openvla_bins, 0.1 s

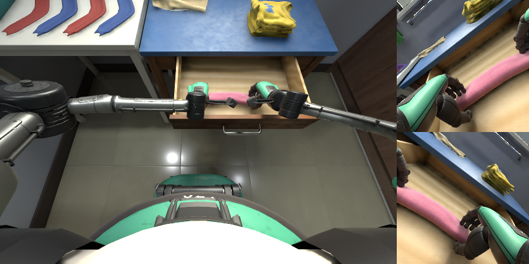R 228 -133 599, -7 22 97, 0 -98 22, 42, tips 15 18 124, 21 75 126, 4 75 125, -12 76 121, -28 78 109. L 22 -131 599, 6 22 97, -1 98 -22, 42, tips 15 -18 124, 22 -75 126, 4 -75 125, -13 -76 121, -27 -78 109. Base. Head 0 56. Camera 1177, 0 -35 -94

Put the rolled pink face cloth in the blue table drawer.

128 129 127 123 128 128 110 128 128 128 128 128 128 128 128 128 128 128 128 128 128 128 128 128 127 123 128 128 110 128 128 128 128 128 128 128 128 128 128 128 128 128 128 128 128 128 128 128 128
